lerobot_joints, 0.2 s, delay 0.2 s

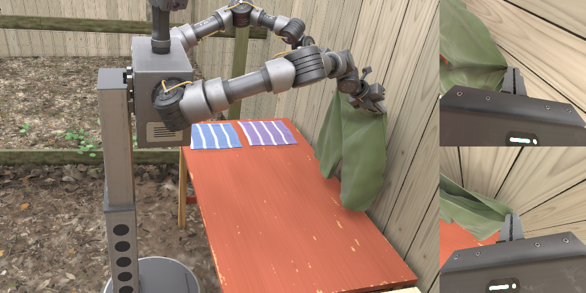R joints 116 14 -125 69 -41 -13 -81, 824 -174 524, 82 1 -58, 45 -64 62, 3. L joints 116 16 -124 71 -43 -14 73, 820 189 524, 82 0 -57, 55 26 79, 2. Torso joints 908. Base. Camera -55 -1252 1085, 22 82 -52, 97 -22 7
{"right_j1.pos": 116.1, "right_j2.pos": 13.6, "right_j3.pos": -125.1, "right_j4.pos": 69.2, "right_j5.pos": -41.3, "right_j6.pos": -12.6, "right_j7.pos": -81.5, "right_grip.pos": 2, "left_j1.pos": 115.8, "left_j2.pos": 15.8, "left_j3.pos": -123.5, "left_j4.pos": 70.8, "left_j5.pos": -42.6, "left_j6.pos": -14.5, "left_j7.pos": 72.8, "left_grip.pos": 2, "t1.pos": 908.1, "forward.pos": 0.0, "left.pos": 0.0, "turn_left.pos": 0.0}

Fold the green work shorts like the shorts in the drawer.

{"right_j1.pos": 116.1, "right_j2.pos": 13.7, "right_j3.pos": -125.1, "right_j4.pos": 69.3, "right_j5.pos": -41.4, "right_j6.pos": -12.8, "right_j7.pos": -81.4, "right_grip.pos": 2, "left_j1.pos": 115.8, "left_j2.pos": 15.8, "left_j3.pos": -123.5, "left_j4.pos": 70.8, "left_j5.pos": -42.6, "left_j6.pos": -14.6, "left_j7.pos": 72.9, "left_grip.pos": 0, "t1.pos": 908.2, "forward.pos": 0.0, "left.pos": 0.0, "turn_left.pos": 0.0}
